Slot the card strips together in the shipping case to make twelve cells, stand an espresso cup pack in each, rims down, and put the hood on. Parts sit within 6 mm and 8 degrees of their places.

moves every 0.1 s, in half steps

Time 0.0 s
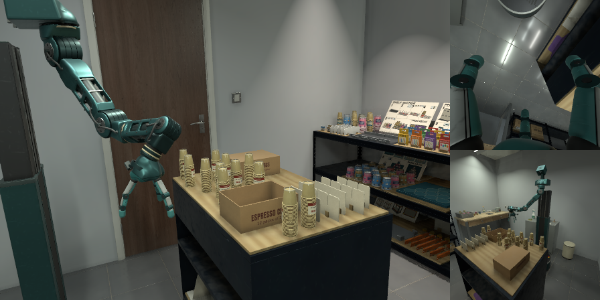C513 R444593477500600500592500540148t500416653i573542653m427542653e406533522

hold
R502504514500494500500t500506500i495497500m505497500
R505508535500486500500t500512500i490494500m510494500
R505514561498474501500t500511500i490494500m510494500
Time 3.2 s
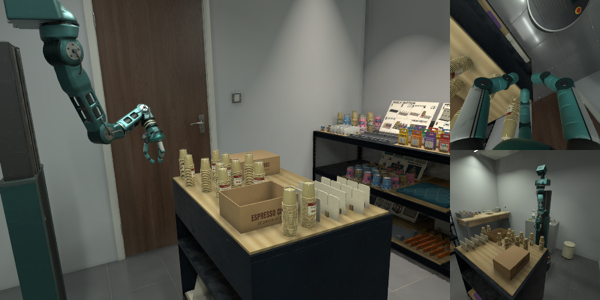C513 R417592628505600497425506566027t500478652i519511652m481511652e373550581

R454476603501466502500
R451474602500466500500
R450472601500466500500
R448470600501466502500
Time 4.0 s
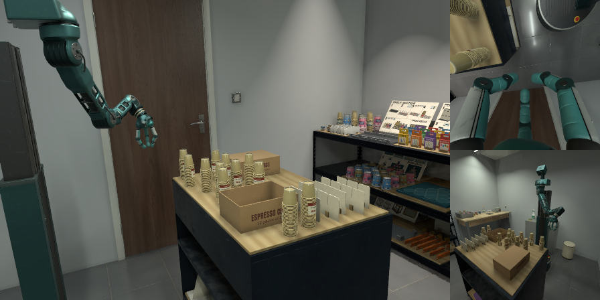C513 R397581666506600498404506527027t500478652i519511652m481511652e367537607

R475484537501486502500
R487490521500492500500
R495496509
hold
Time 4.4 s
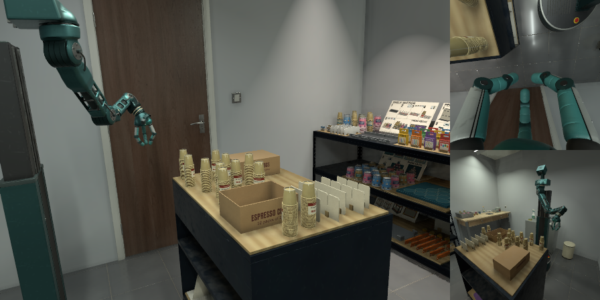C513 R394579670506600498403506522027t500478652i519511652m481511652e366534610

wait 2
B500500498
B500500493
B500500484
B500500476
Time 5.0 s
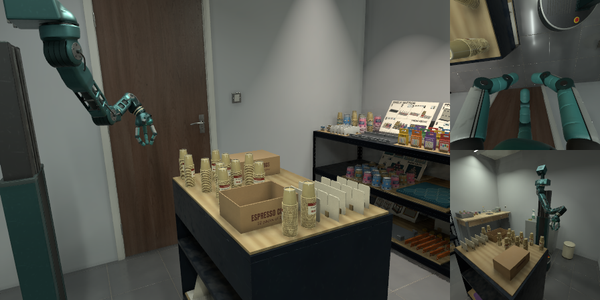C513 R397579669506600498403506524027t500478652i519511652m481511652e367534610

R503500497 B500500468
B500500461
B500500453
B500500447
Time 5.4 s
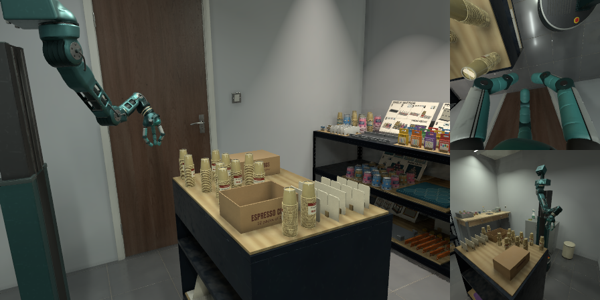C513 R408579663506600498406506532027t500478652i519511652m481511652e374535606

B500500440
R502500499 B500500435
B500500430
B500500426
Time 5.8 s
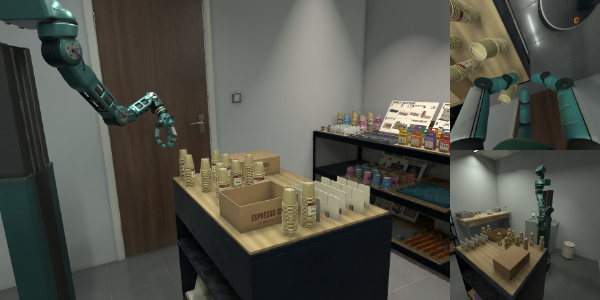C513 R430579647505600497414506551027t500478652i519511652m481511652e384535599

B500500422
B500500418
B500500415
B500500414
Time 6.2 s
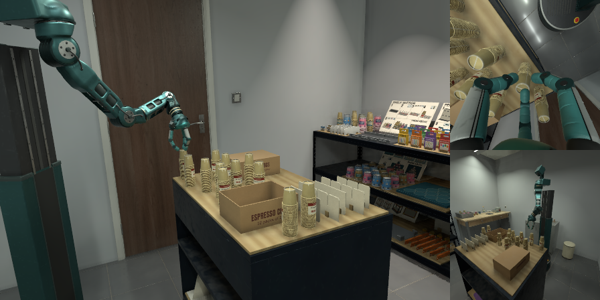C513 R451579623504600496428506569027t500478652i519511652m481511652e395535588

B500500412
B500500412
B500500412
B500500413
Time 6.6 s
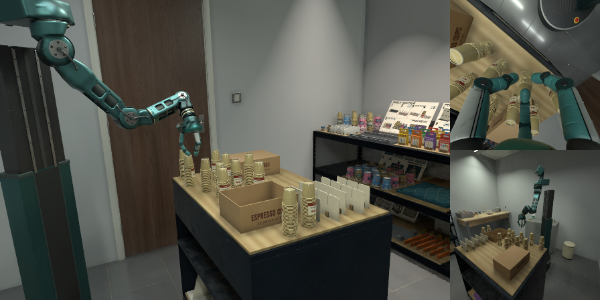C513 R465579597503600495445506584027t500478652i519511652m481511652e404535572

B500500415
B500500418
B500500422
B500500425
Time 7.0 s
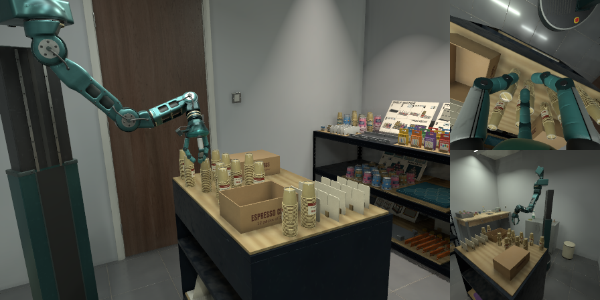C513 R474579562501600494470506595027t500478652i519511652m481511652e408535557

B500500429
B500500435
B500500441
B500500448
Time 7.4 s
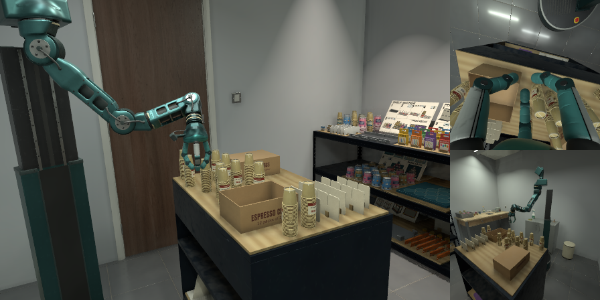C513 R475579536500600494488506599027t500478652i519511652m481511652e409535543

B500500454
R501500502 B500500461
B500500468
B500500476
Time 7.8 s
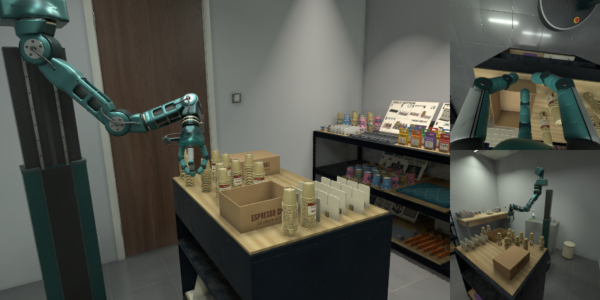C513 R473579520500600494500506600027t500478652i519511652m481511652e408535535

B500500484
R499498503 B500500493
B502500498
R501500502 B508500501
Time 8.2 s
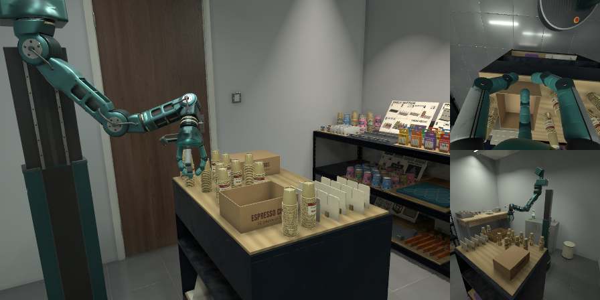C513 R472579516500600494503506600027t500478652i519511652m481511652e408535533

B517500501
R503502497 B525500501
B532500500
B540500500
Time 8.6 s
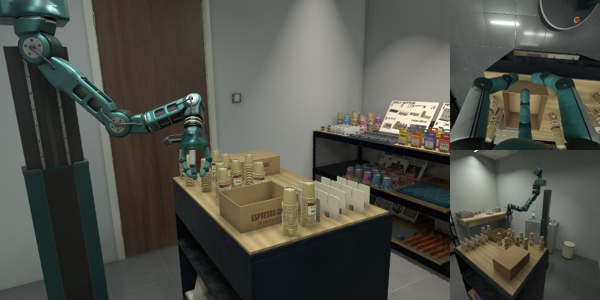C513 R477579509500600494503506600027t500478652i519511652m481511652e413535526

B547500500
B552500500
B558500500
B563500500
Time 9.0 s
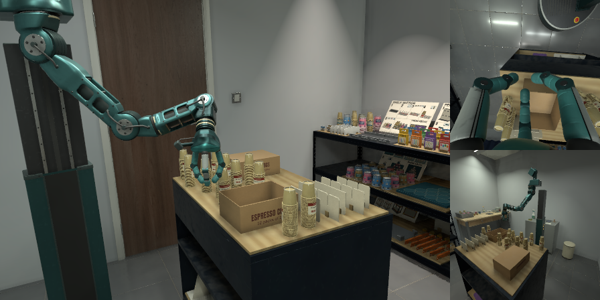C513 R489579492500600494503506600027t500478652i519511652m481511652e425535508

B568500500
B570500500
B573500500
B574500500
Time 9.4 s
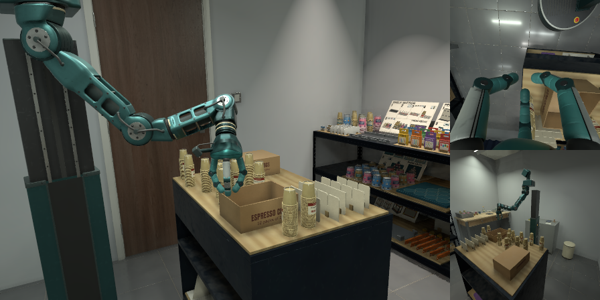C513 R506579467499600494503506600027t500478652i519511652m481511652e442535484

B576500500
B575500500
B574500500
B571500500
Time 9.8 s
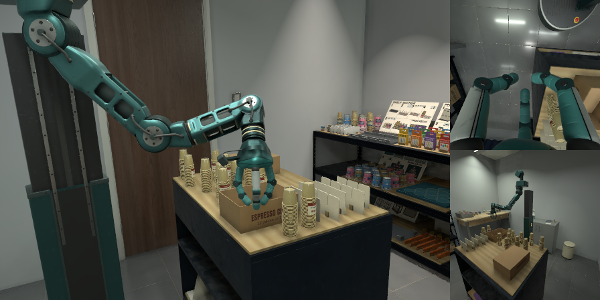C513 R523579442499600494503506600027t500478652i519511652m481511652e459534459

B569500500
B565500500
B561500500
B556500500
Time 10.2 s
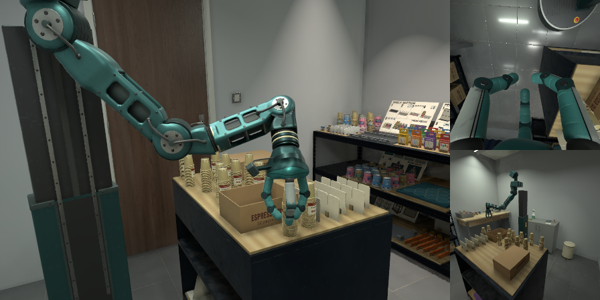C513 R539579419499600494503506600027t500478652i519511652m481511652e475534436

B550500500
B543500500
B536500500
B529500500
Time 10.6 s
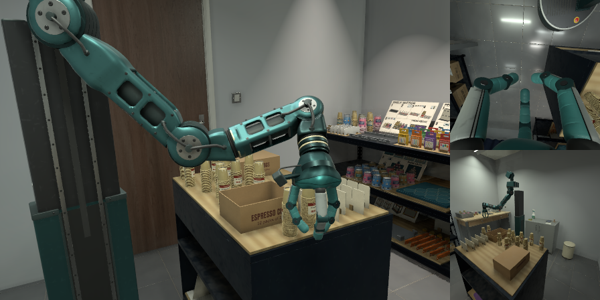C513 R549579403499600494503506600027t500478652i519511652m481511652e485534421

B521500500
B512500500
B505500501
B504500504
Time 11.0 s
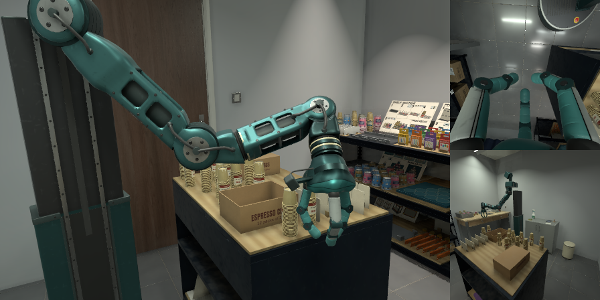C513 R553579398499600494503506600027t500478652i519511652m481511652e489534416

B508500510
B514500517
B519500523
B525501530
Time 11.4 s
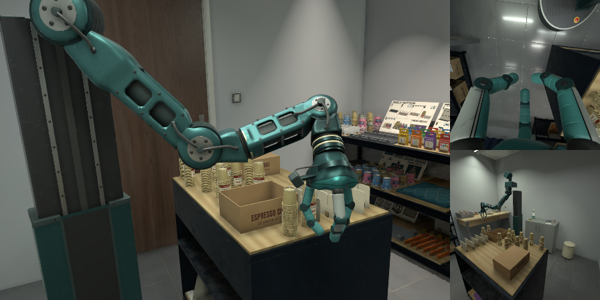C513 R556579401500600494499506600027t500478652i519511652m481511652e492535414

R504502498 B530501537
B535501542
B540502547
B545502554
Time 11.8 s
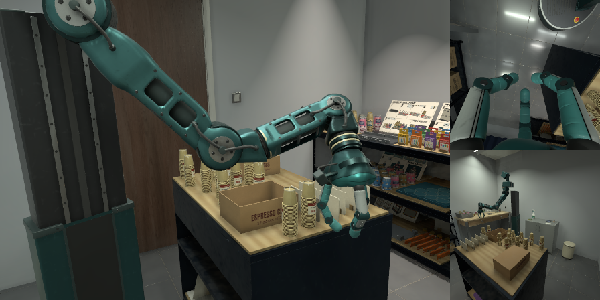C513 R567579406501600494487506599027t500478652i519511652m481511652e502534412

B550503560
B554503564
B558504568
R503502501 B560504571
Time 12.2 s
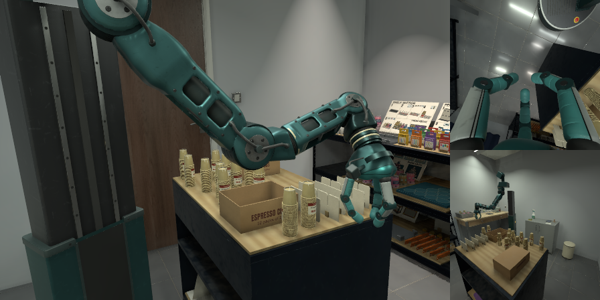C513 R581579414502600494472506596027t500478652i519511652m481511652e518534410

R502500504500498500500 B563505576
B567505579
B570505581
B571506583
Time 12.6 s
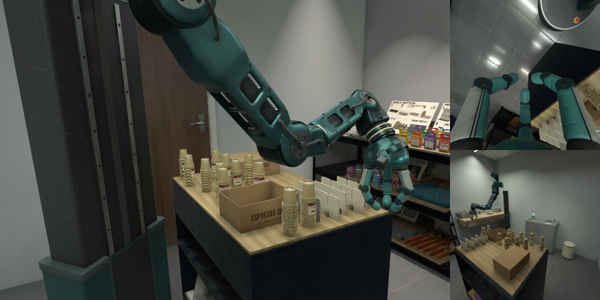C513 R600579432503600495448506585027t500478652i519511652m481511652e537534412

B572506586
B574506587
B574506587
R499502503 B574507588
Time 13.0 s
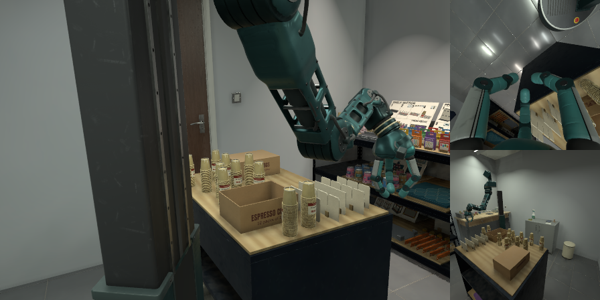C513 R613579454504600496428506569027t500478652i519511652m481511652e558534419

B574507588
B574506586
B572506584
B571506584
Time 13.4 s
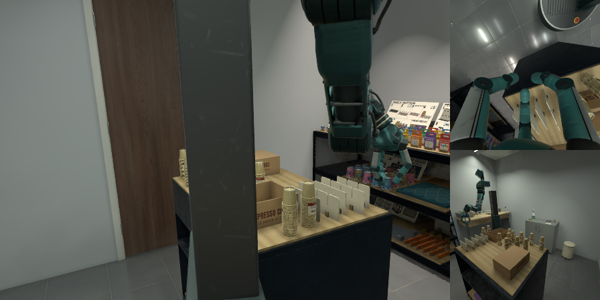C513 R621579479505600497413506549027t500478652i519511652m481511652e576535430

B569506582
B567506578
B564505575
B561505571
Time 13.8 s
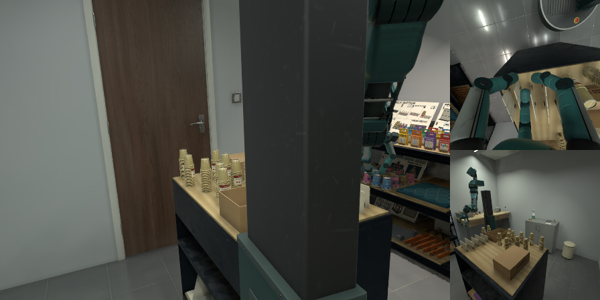C513 R622579503506600498404506527027t500478652i519511652m481511652e590535445

B557505567
B554504562
B550504555
B545503550
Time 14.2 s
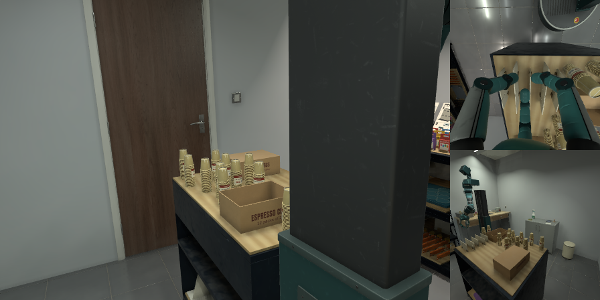C513 R618579523506600499400506508027t500478652i519511652m481511652e598535460

B540503545
R499498498 B535502538
B530502531
B525501524
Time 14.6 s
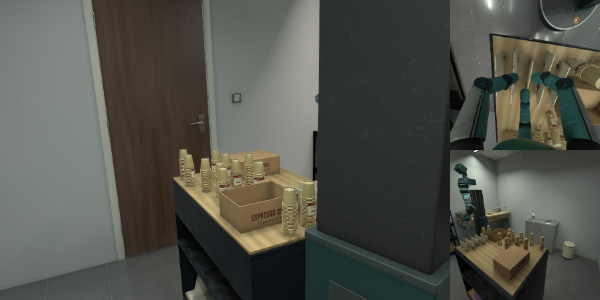C513 R614579535506600500400506494027t500478652i519511652m481511652e602535470

B520501518
R501500497500502500500 B514501512
B509501508
hold
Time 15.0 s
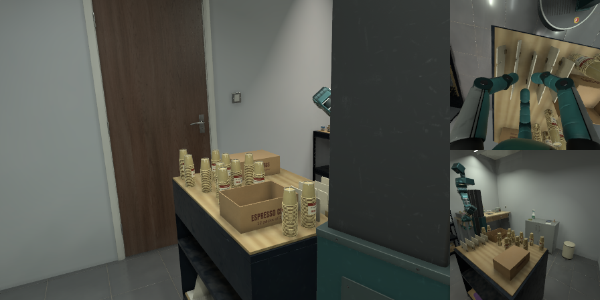C513 R613579540506600500401506491027t500478652i519511652m481511652e604535475

hold
R499498498
hold
hold
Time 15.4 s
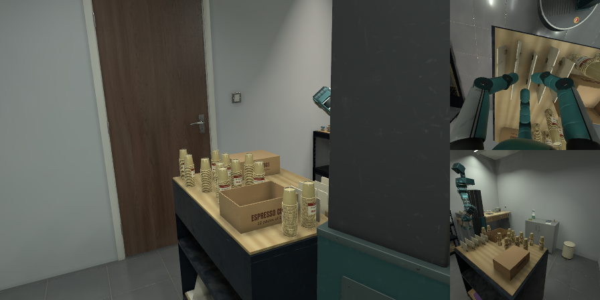C513 R613579540506600500401506491027t500478652i519511652m481511652e604535475

R501500502
hold
hold
hold
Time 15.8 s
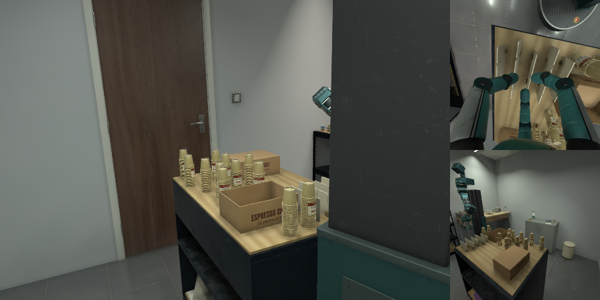C513 R613579540506600500401506491027t500478652i519511652m481511652e604534475

R503516507500490500500 B500500500
R510536517500480500500
R516554526500472500500
R518560531501468502500
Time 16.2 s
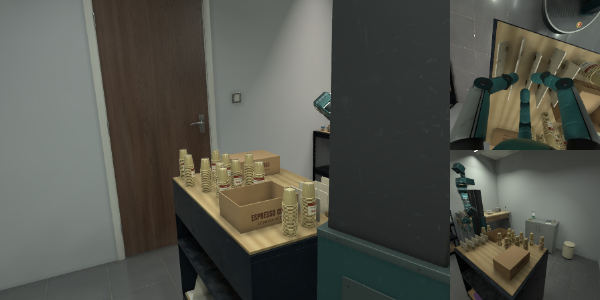C513 R614585543506600501402506479027t500478652i519511652m481511652e605535475

R518562531503466501500
R514556527503468501500
R509544516502480499500
R504532509502490499500
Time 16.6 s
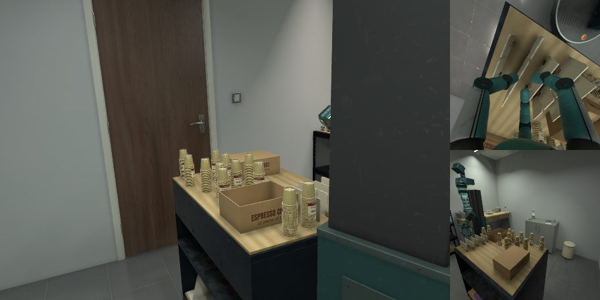C513 R617597549505600502409505459027t500478652i519511652m481511652e607535475

R502518504
hold
hold
hold
hold
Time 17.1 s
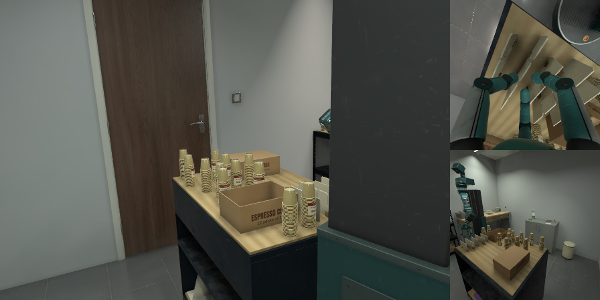C513 R618599549505600503409506458027t500478652i519511652m481511652e607535475

R500516500500502500500
R502534499t500503500i498499500m502499500
R502542499t500502499i498499499m502499499
R502538499t500506498i493496497m507496497
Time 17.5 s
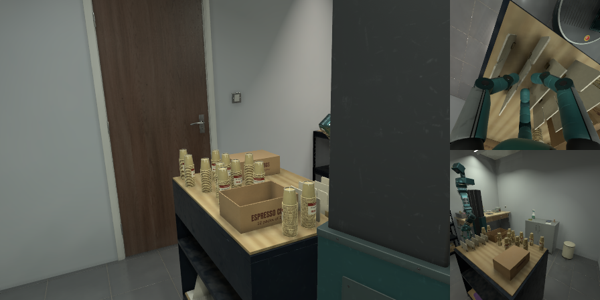C513 R618605549506600502409506459024t500480652i518510652m482510652e607533477

R500532500t500503500i497498500m503498500
R500528500t500503499i496498499m504498499
R500516500502500499500t500499501i502501502m498501502
R500506500t500502499i498499499m502499499
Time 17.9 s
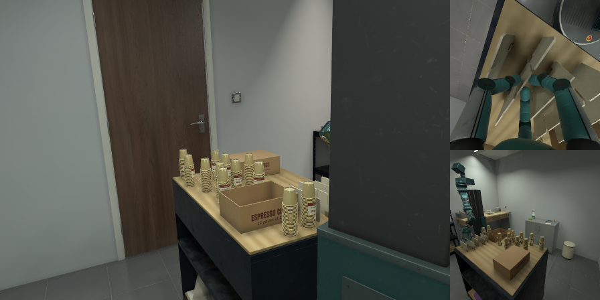C513 R618610549506600503409506459016t500483651i514508651m486508651e607531479

Rt500506498i492496496m508496496
Rt500503501i498499501m502499501
Ri499500502m501500502
Rt500501502i501500503m499500503
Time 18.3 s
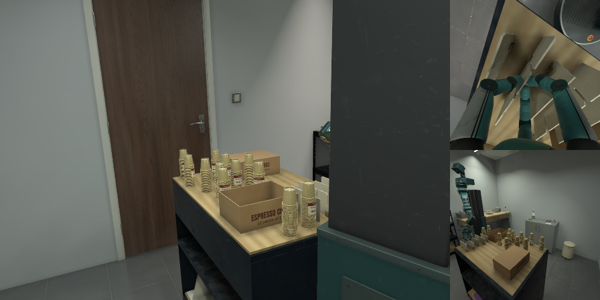C513 R618610549506600503409507459010t500486652i511507652m489507652e607532478

Rt500504501i497498501m503498501
Rt500505500i496498500m504498500
Rt500506500i495497500m505497500
Rt500500499i499500499m505497499
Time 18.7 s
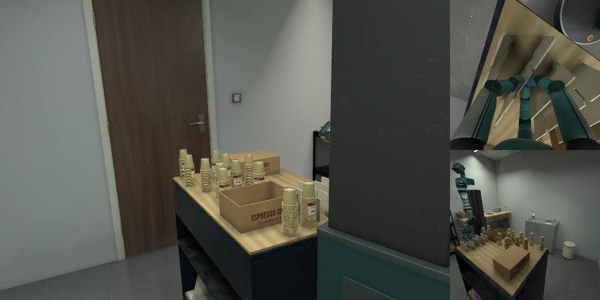C513 R618610549506600503409507459006t500489654i510506653m490506653e607532478

Ri500500499m506497499
Rt500508496i492495495m507496495
Rt500514494i486492492m512493491
Rt500517492i483490489m516491488
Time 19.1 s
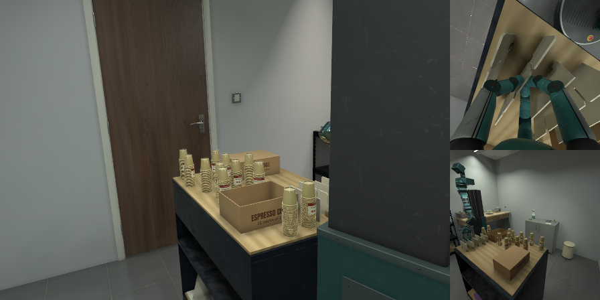C513 R618611549506600503409507459001t500489653i507504652m493504652e607532478

Ri484491490
hold
hold
R500480500
R496460500
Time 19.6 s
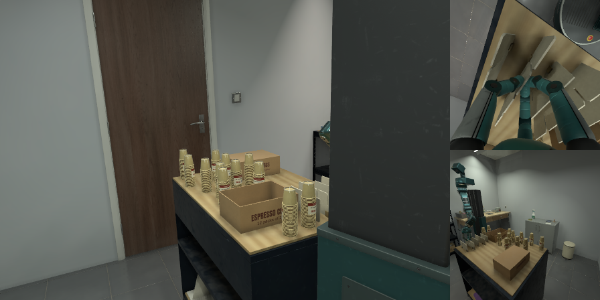C513 R618609549506600503409507459000t500489653i506504651m493504652e607532478

R488436497499490503500
R477420493497480503500
R469410490495472504500
R462408488495468504500
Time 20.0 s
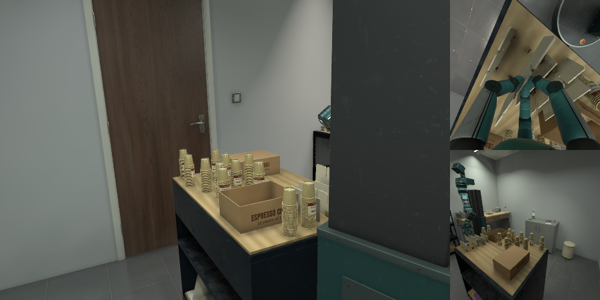C513 R615596548504600503413505451000t500489653i506504651m494504652e606537472

R459408487495466504500
R459408487495466504500
R460410489494468507500
R461414491494470507500
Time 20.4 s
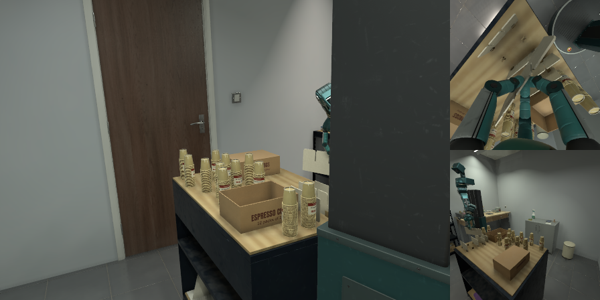C513 R605574545500600500429500429000t500489653i506504651m494504652e605537471

R468428492495474504500
R475440493497478503500
R482456495497484503500
R488470497499488503500
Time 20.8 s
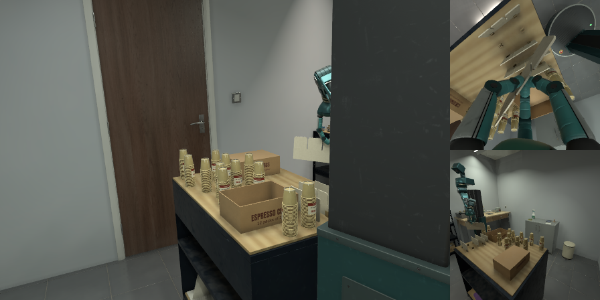C513 R600563544498600498441497420000t500489653i506504651m494504652e603535474

R493484499
R497494499498498501500
R500500500
hold
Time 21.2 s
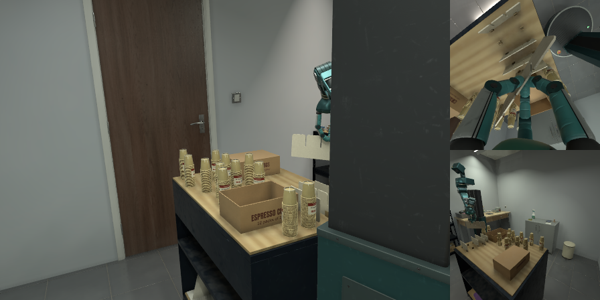C513 R599560543497600497444496417000t500489653i506504651m494504652e602534475

B500500501
B500500510
B500500526
R497500499 B500500545
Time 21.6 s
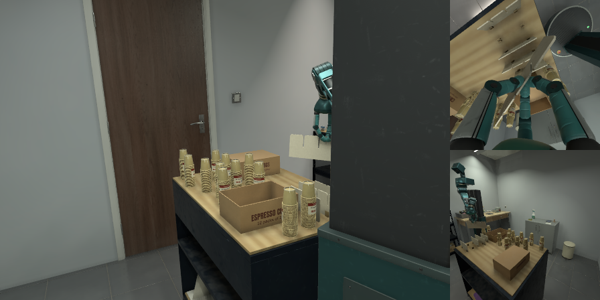C513 R595560543497600497446495416000t500489653i506504651m494504652e601534475

R496500500 B500500559
B500500566
R496500500 B500500567
B500500562
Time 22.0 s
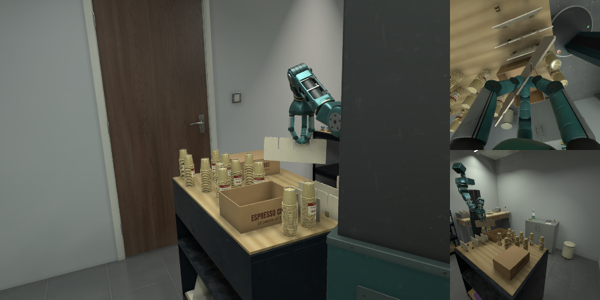C513 R573560541498600496460496408000t500489653i506504651m494504652e588534474

Rm514491490 B500500552
B500500535
R504500500 B500500517
B508500511
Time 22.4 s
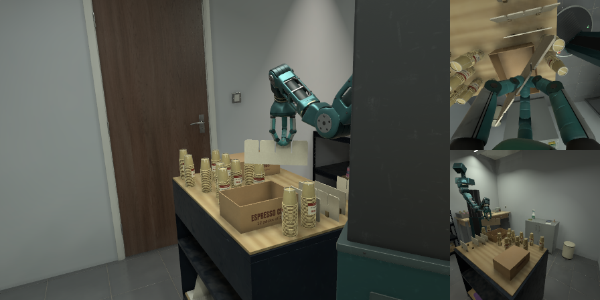C513 R555560536498600496473496404000t500489653i506504651m493504652e580534472

R505500502 B521500519
B533501528
R505504511 B533501528
B523500518
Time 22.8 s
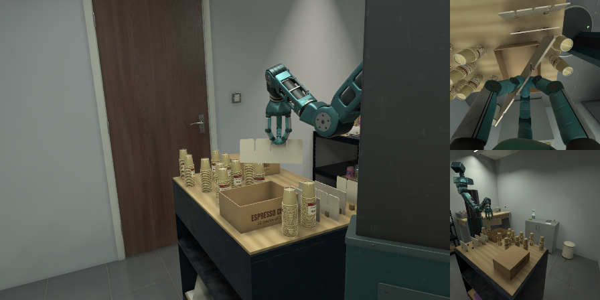C513 R551560542498600496480496402000t500489653i506504651m493504652e581534480

R500500500
hold
hold
hold
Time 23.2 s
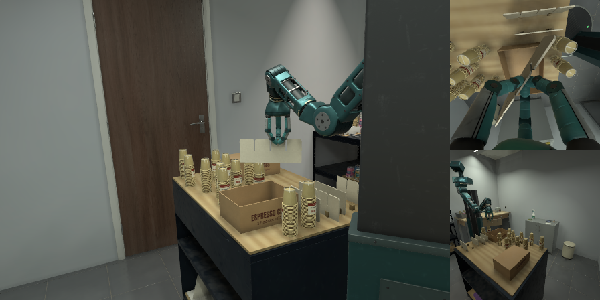C513 R551559543499600496481496402000t500489653i506504651m493504652e582534482

hold
hold
hold
hold
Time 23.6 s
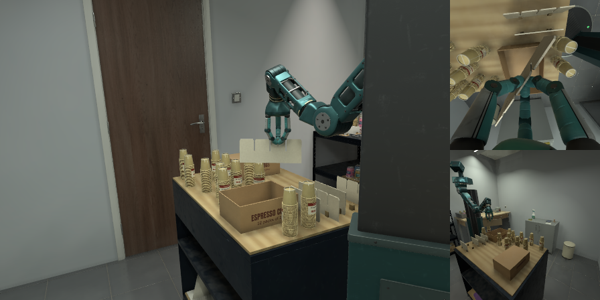C513 R551560545498600495481495402000t500489653i506504651m493504652e582534482

hold
hold
R494512492503488501500
R488528488504476500500
